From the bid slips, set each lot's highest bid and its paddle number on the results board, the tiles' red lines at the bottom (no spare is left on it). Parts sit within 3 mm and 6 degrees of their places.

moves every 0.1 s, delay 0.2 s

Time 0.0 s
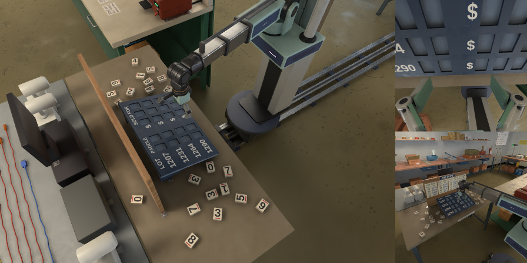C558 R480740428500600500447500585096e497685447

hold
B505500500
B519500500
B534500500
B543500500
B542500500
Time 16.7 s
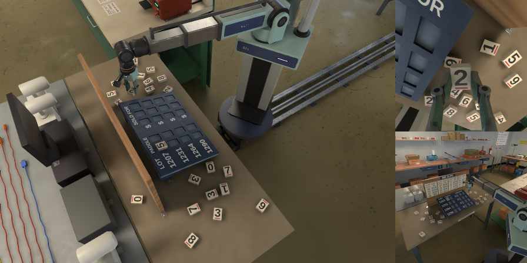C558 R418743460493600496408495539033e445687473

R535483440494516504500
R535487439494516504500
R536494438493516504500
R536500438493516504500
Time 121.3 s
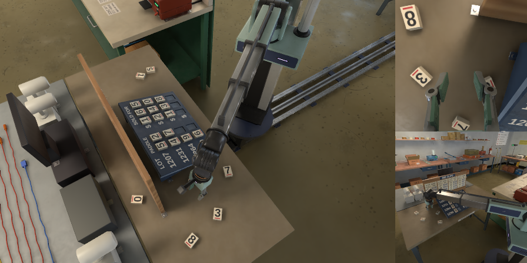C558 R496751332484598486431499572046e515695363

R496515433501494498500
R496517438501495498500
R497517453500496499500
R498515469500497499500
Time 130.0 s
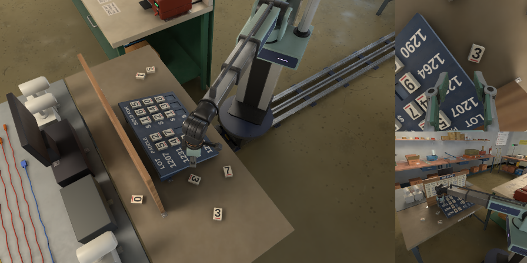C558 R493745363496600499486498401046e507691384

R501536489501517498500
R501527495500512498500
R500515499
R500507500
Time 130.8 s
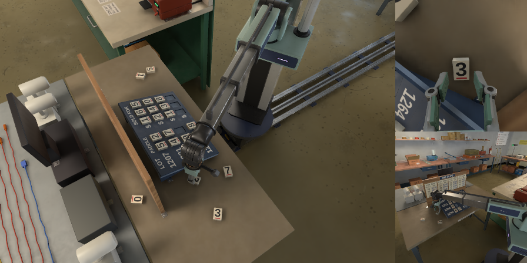C558 R494761356500600500461500408046e505703378

R499523500
R499521500
R500514500
R500507500500501500460
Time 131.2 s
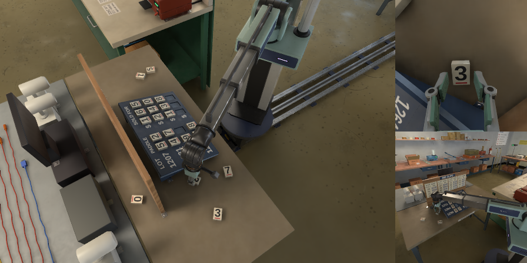C558 R494766355500600500461500408046e505707378

R500502500500501500460
R500500500500500500460
R500500500500500500467
hold
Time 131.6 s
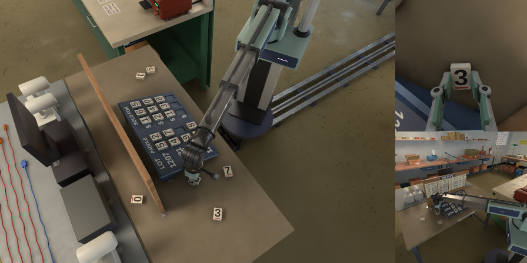C558 R494769356500600500460500408033e505710378

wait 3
R500499500
R500492500
R501483500
R504465502
R509451504
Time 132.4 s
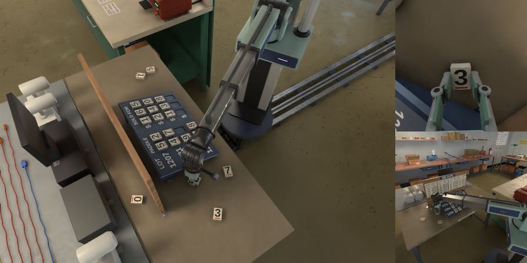C558 R494768355500600500460500408033e505708378

R519446509500501501500
R528450514500503501500
R530464524500510501500
R525477533499519502500
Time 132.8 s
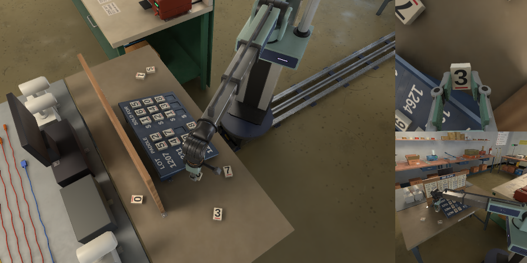C558 R496755357500600500460500408033e507697379

R513489545497529503500
R502496554496536504500
R492501559495540504500
R485503560495541503500
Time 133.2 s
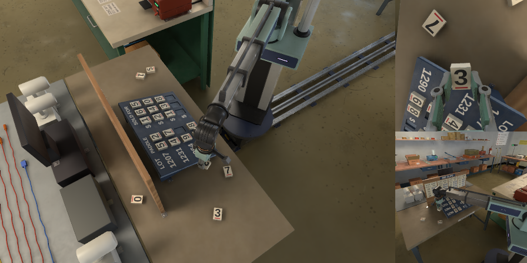C558 R505745369497600498440497420033e518689395

R482505560494541503500
R479505560494541503500
R478506560493541503500
R478506559492542502500
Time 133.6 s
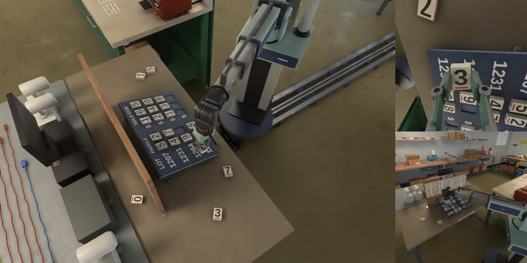C558 R501746386492600495413491451033e518690411

R478506559491541502500
R478506559491541501500
R478506559490541501500
R478506559490541501500
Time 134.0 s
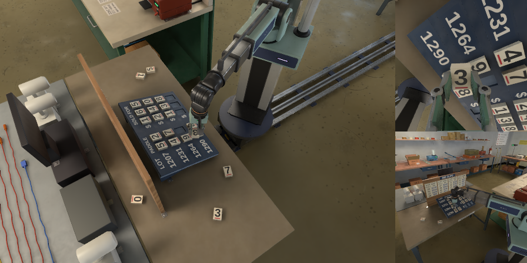C558 R493748408485598491401486503033e515693437

R478507559489541500500
R478509558489541500500
R478511554489540500500
R480513548489537500500
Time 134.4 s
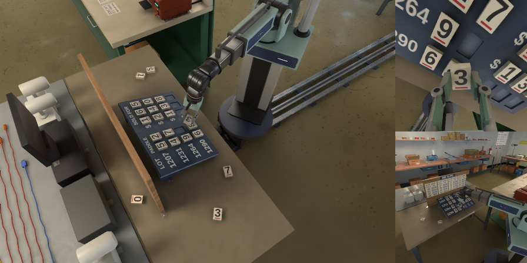C558 R486750428480597487414489550033e513695457

R484513535490530500500
R488512522493522499500
R493509510
R497504503498506500500
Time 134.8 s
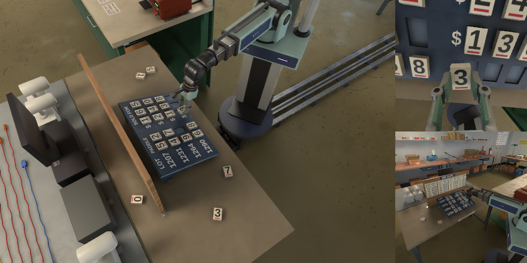C558 R480754442475595484438496578033e512699468

hold
hold
hold
R499505500
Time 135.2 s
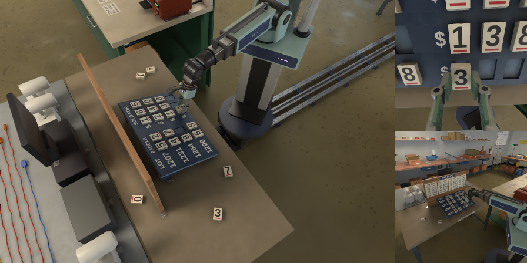C558 R478756445473595484447500585033e512701471

R498509499
R497512499
R497511499
R498509499
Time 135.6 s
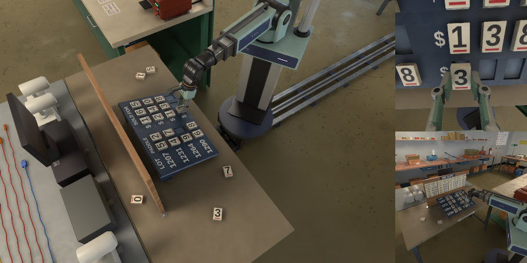C558 R478757445473595484447500585033e511702471

R498507499500500499510
R499505499500500500506
R499503499
hold
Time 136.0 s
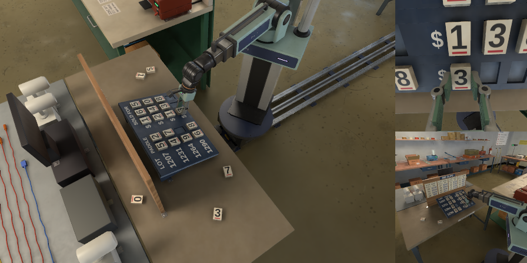C558 R477760444473595484447500585033e510704471

hold
hold
R502493501
R506485501500501499500
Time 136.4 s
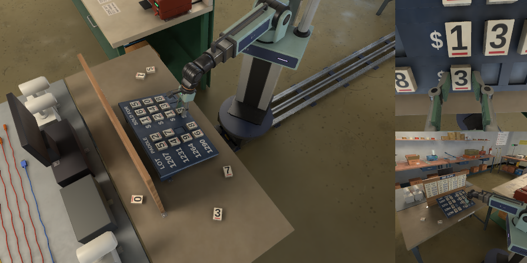C558 R477761444473595483447500585039e510705470

R514475494500504498500
R522469484499508497507
R529470469498517495500
R534476457496526493500
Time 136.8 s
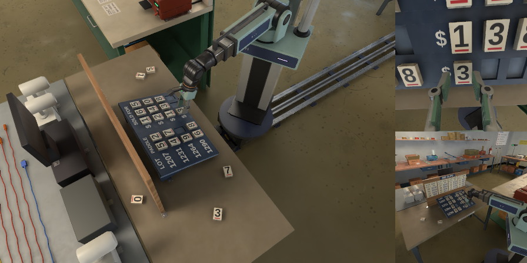C558 R480756443474595484449501586039e512701470

R536484449495533491500
R537490444495536490500
R537494443495537489500
R537497442496538489500
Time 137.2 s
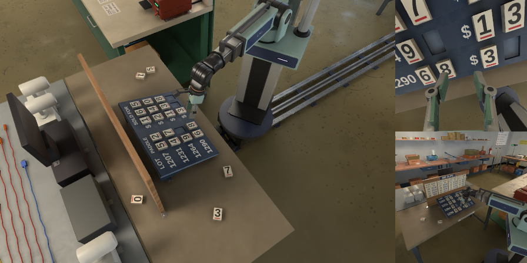C558 R491748429477597487477508597046e518694458

R537500443496539490500
R537503443497539491500
R537505443497539491500
R537508443498539491500
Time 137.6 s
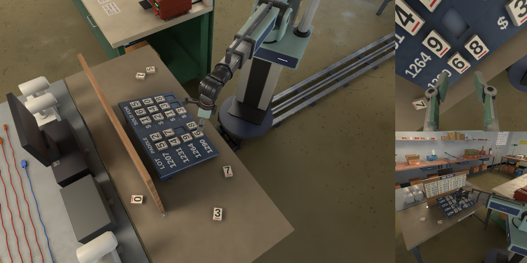C558 R503747410484598491521512597046e524692439

R536510443499539492500
R536512443499540492500
R536514443500540493500
R535517445500540493500
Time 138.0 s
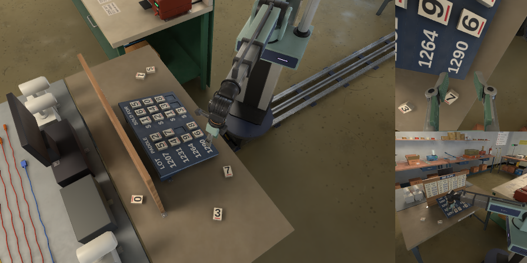C558 R515750391490599495562510578046e530693419

R533520448501539493500
R530521453501537494500
R523520465501530495500
R515518477501521497500
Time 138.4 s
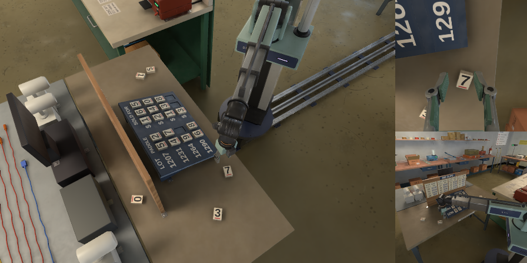C558 R526755373496600499590504543046e536697399

R507512489501512498500
hold
hold
hold
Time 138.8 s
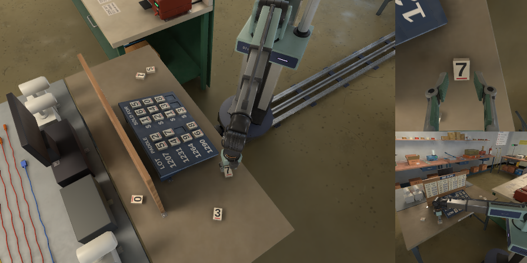C558 R531761365500600501598500520046e539703388

hold
R500509500
R501518500
R501523500
R500521500
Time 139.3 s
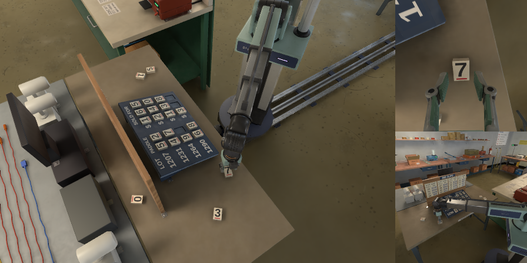C558 R531763365500600500598500519046e539705388

R500513500
R500506500500501500460
R500502500500501500460
R500501500500500500460
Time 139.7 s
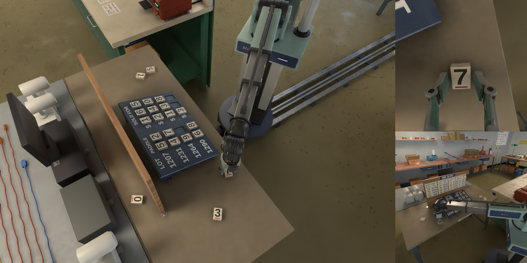C558 R531769365500600500598500519046e539710388

hold
R500500500500500500467
hold
hold
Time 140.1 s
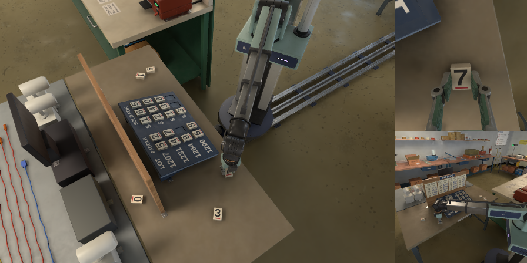C558 R531769365500600501598500519033e539710388

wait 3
R500499500
R500493501
R498484503500499500500
R492473512499496500500
R485465523499492501500
R477465537499484502500
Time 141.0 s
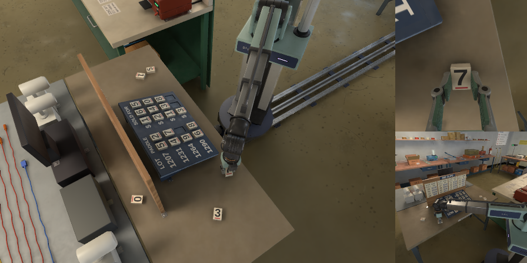C558 R531766365500600500598500519033e539708389

R471470546498476504500
R466477552498470505500
R464483556499467506500
R463486557499465506500
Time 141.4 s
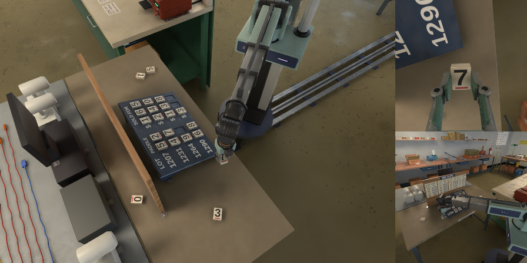C558 R523755377498600498592503538033e535698399

R464489557500465506500
R463491557500465507500
R463493557501465507500
R463495558501465508500
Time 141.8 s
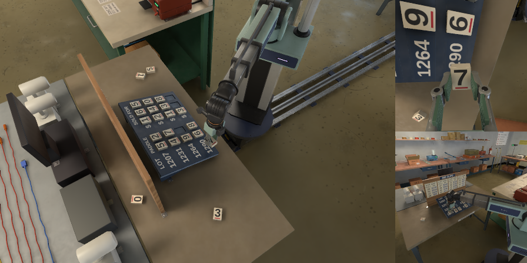C558 R511750396492600495570509571033e528694419

R463497558501465508500
R463499558502465508500
R463500557502465509500
R463503557503465509500
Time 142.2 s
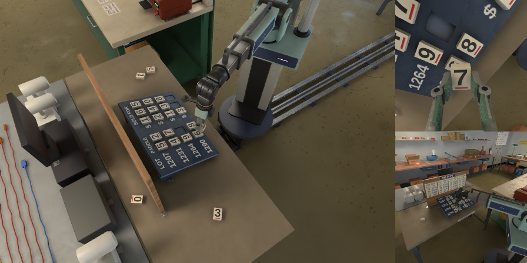C558 R497749418486599491531513594033e520693444

R463504558504465509500
R462507558504465510500
R463508557505466510500
R464511554505467510500
